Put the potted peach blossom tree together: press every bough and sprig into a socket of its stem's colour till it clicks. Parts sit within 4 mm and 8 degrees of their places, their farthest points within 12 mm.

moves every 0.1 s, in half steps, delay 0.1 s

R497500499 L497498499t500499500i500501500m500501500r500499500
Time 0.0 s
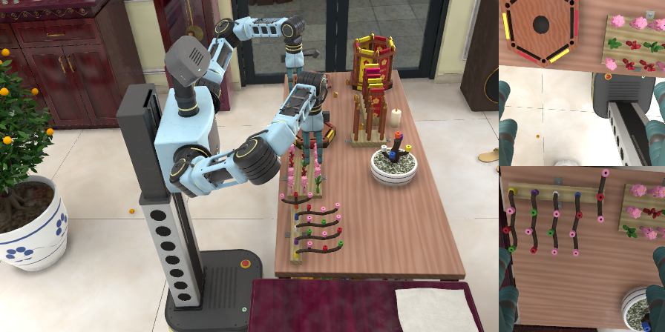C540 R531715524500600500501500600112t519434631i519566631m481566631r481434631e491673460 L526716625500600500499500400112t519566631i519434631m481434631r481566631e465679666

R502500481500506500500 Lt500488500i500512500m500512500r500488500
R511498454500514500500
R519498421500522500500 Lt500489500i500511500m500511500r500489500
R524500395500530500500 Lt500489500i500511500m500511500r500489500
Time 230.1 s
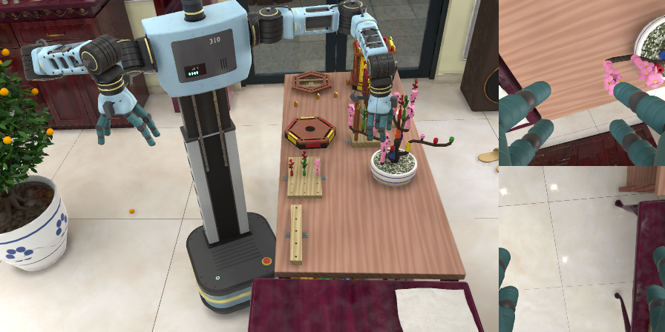C540 R413656473500600500599500484112t519434631i519566631m481566631r481434631e355623518 L583713535507600493542503591050t518533631i519467631m481467631r481533631e573651613

L416582601513420503500
L416582601512420501500
L416582601511420499500
L416582601512420497500
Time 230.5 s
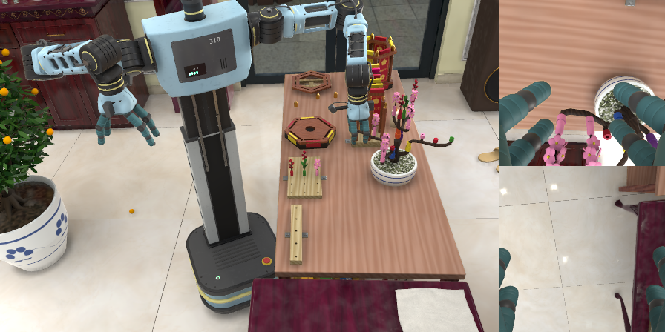C540 R413656473500600500599500484112t519434631i519566631m481566631r481434631e355623518 L570727551507600502498498600050t518533631i519467631m481467631r481533631e572652623

L417582599511422495500
L417582599510422493500
L419584598511422490500
L421584597510420488500
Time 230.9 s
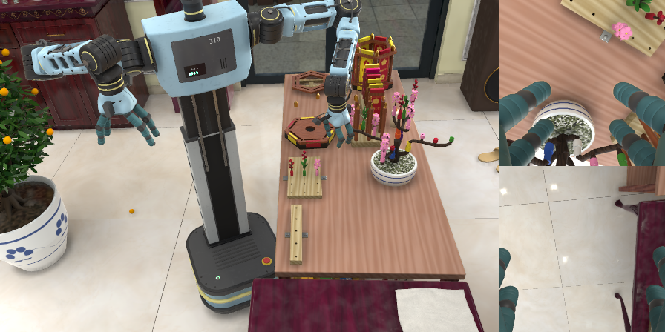C540 R413656473500600500599500484112t519434631i519566631m481566631r481434631e355623518 L557740567508599511456493590050t518533631i519467631m481467631r481533631e571652627

L421586597509422487500
L421588594508422485500
L423590593508424485500
L427590587507426483500e506544448
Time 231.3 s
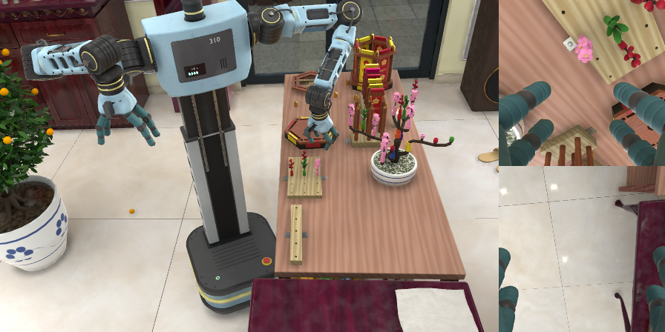C540 R413656473500600500599500484112t519434631i519566631m481566631r481434631e355623518 L544755582508598520422494562050t518533631i519467631m481467631r481533631e571655625

L434586579508436485500
L446578567505450488500
L462566550505468491500
L474552533502482495500
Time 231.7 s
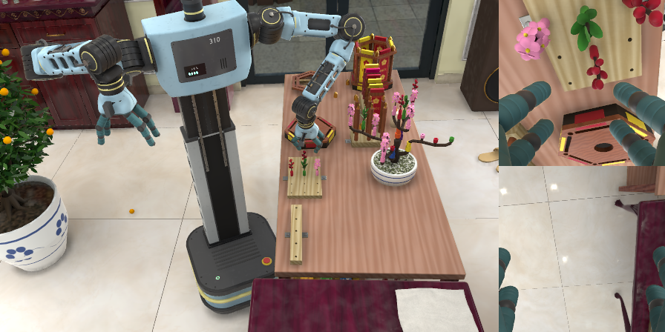C540 R413656473500600500599500484112t519434631i519566631m481566631r481434631e355623518 L534769594508596527405499533050t518533631i519467631m481467631r481533631e572662616

L485534519
hold
hold
hold
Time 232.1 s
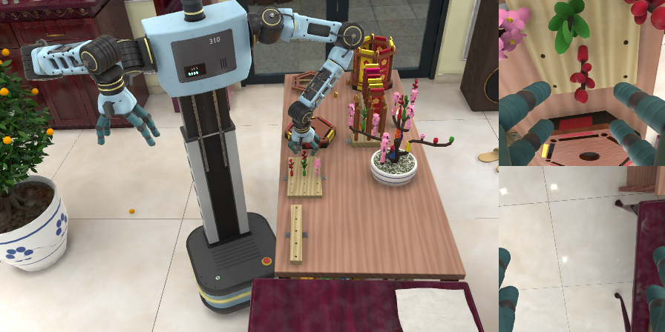C540 R413656473500600500599500484112t519434631i519566631m481566631r481434631e355623518 L532774597508596528404500527050t518533631i519467631m481467631r481533631e571667612

hold
hold
hold
L501500502
L503500501
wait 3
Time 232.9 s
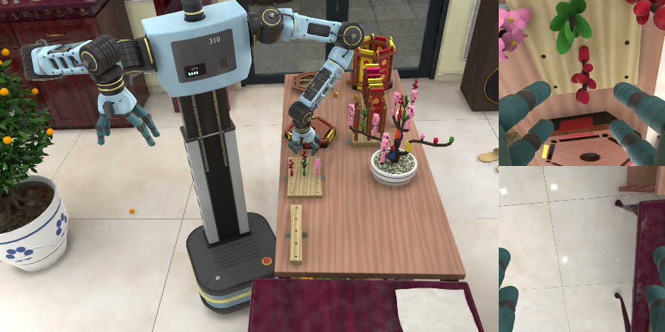C540 R413656473500600500599500484112t519434631i519566631m481566631r481434631e355623518 L532774597508596528404500527050t518533631i519467631m481467631r481533631e571667612

L498514501t500495500i500505500m500505500r500495500
L496530502
L496546502i500505500r500495500
L496554502t500495500i500505500m500505500r500495500
L498554501i500505500m500505500r500495500
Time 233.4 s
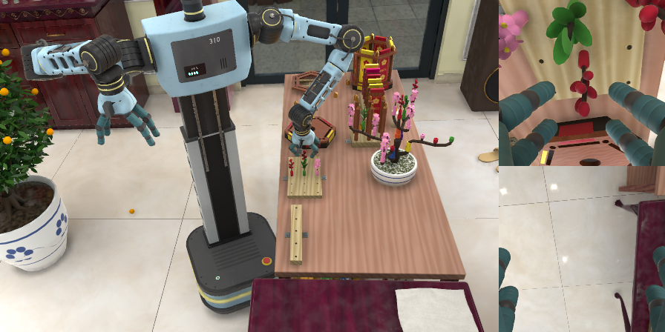C540 R413656473500600500599500484112t519434631i519566631m481566631r481434631e355623518 L532779597508596528404500527041t518528631i519472631m481471631r481529631e570671609

L498548501t500495500i500505500m500505500r500495500
L498538501t500496500i500505500m500505500r500495500
L499526503t500496500i500505500m500505500r500495500
L498516501t500496500i500505500m500505500r500495500
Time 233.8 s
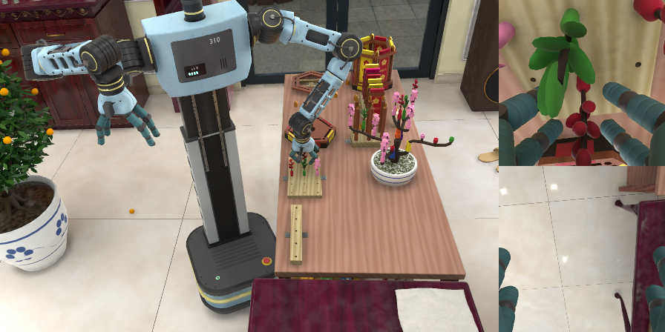C540 R413656473500600500599500484112t519434631i519566631m481566631r481434631e355623518 L532787597508596528404500527030t518523631i519477631m481477631r481523631e569675605

Lt500496500i500505500m500505500r500495500
Lt500496500i500505500m500505500r500495500
Lt500496500i500505500m500505500r500495500
Lt500496500i500505500m500504500r500495500
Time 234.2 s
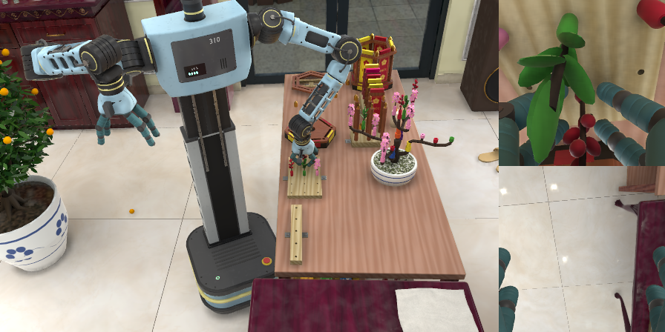C540 R413656473500600500599500484112t519434631i519566631m481566631r481434631e355623518 L532788597508596528404500527021t518519631i519482631m481482631r481518631e569676605

Lt500496500i500505500m500504500r500495500
Lt500496500i500505500m500504500r500495500
Lt500496500i500505500m500504500r500495500
Lt500496500i500505500m500504500r500495500
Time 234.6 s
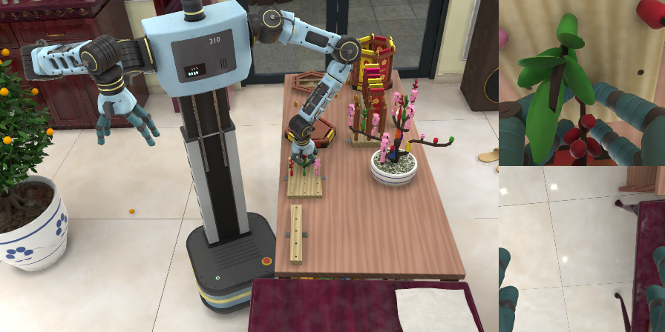C540 R413656473500600500599500484112t519434631i519566631m481566631r481434631e355623518 L532788597508596528404500527011t518514631i519487631m481486631r481513631e569676605

Lt500501500i500500499m500504500r500495500
Li500500499m500504500r500495500
Lm500504500r500495500
L501486502m500505500r500497500
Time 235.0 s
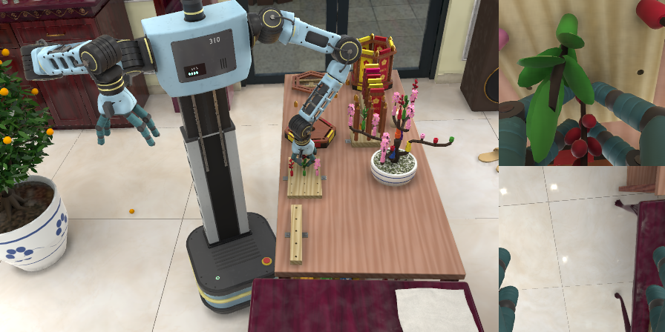C540 R413656473500600500599500484112t519434631i519566631m481566631r481434631e355623518 L532788597508596528404500527010t518514631i519488631m481491631r481507631e569676605

L503464501t500498499i500503499m500503499r500496498
L515436495498504501500t500492497i500511496m500510495r500489494
L535414485499512503500t500487495i500519491m500517490r500481489
L558402474499520503500t500486494i500520490m500520489r500479488
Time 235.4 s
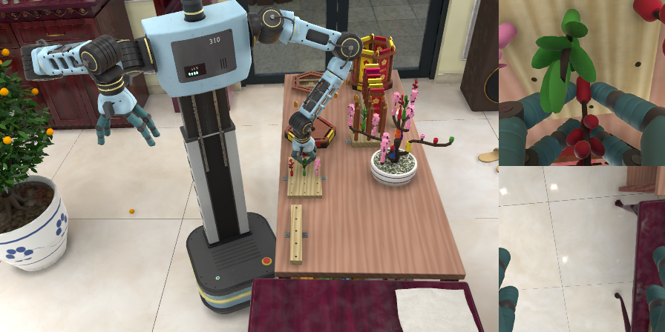C540 R413656473500600500599500484112t519434631i519566631m481566631r481434631e355623518 L532784596508596528404500528008t518513630i519489631m481493631r481505631e570673608

L577398467498530501500
L590398460496536502500t500488495
L597400457498538501500
L601402455498540501500r500481489
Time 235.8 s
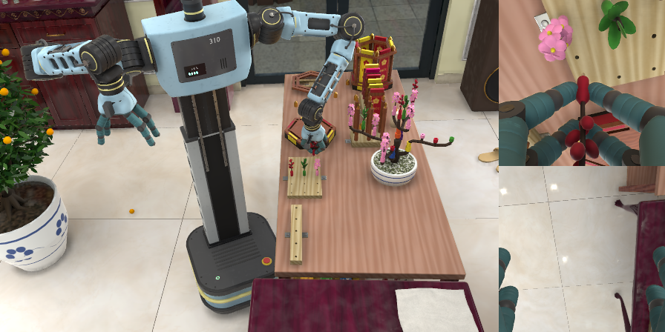C540 R413656473500600500599500484112t519434631i519566631m481566631r481434631e355623518 L545766590511596525410499543005t518511630i519490630m481494630r481504631e572658622

L602404454498540501500
L604406453497542499500
L606408453499542498500
L606408453499542498500
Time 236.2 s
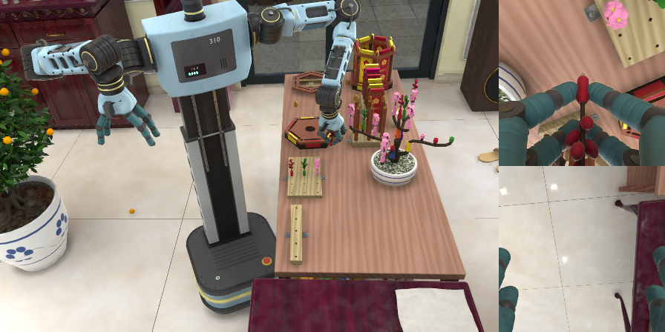C540 R413656473500600500599500484112t519434631i519566631m481566631r481434631e355623518 L560753584515597521420499560004t518511630i519490630m481494630r481504631e570652630

L608410452501540497500e494490523
L610412451501540497500e497496513
L611414450501540497500e501500502
L613418449501540497500e505500491
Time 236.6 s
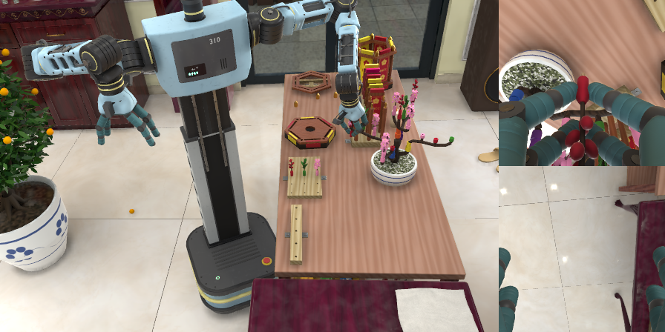C540 R413656473500600500599500484112t519434631i519566631m481566631r481434631e355624518 L577739576520597517435500576004t518511630i519490630m481494630r481504631e568650634

L615426448501540497500e509504478
L617446447502540495500
L615474448502538495500
L596510455502530495500
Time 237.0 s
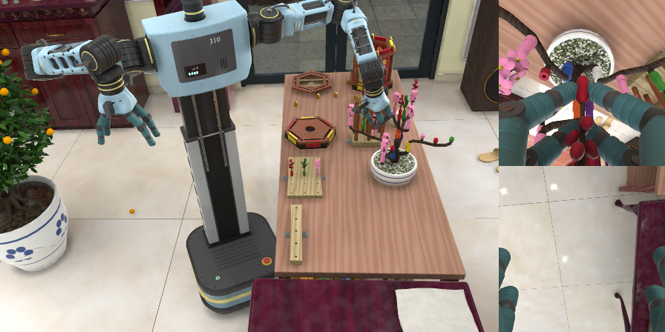C540 R413656473500600500599500484112t519434631i519566631m481566631r481434631e355623518 L596727567524596513454500589004t518511630i519490630m481494630r481504631e569650632

L564548471500520496500
L532566484
L513566496
L503550501499502498500
